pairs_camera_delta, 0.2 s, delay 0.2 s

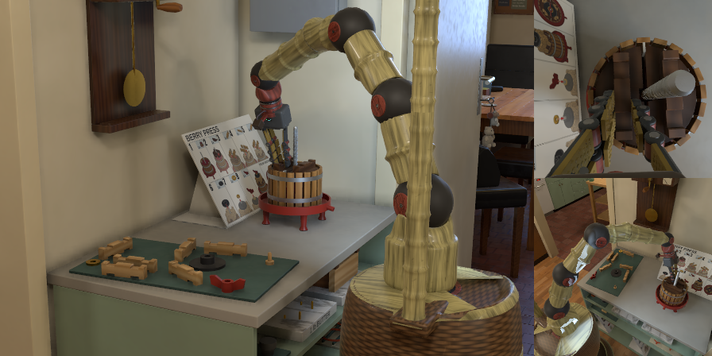R 44 -53 2444, 18 83 52, 87 12 -48, 19. Base. Camera 715, 0 -97 -24

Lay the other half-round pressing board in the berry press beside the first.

position x=+0 y=+0 z=+0 rotation rx=+0.0 ry=+0.0 rz=+0.1 grip=+15 | base forward=+0 left=+0 turn_left=+0.0
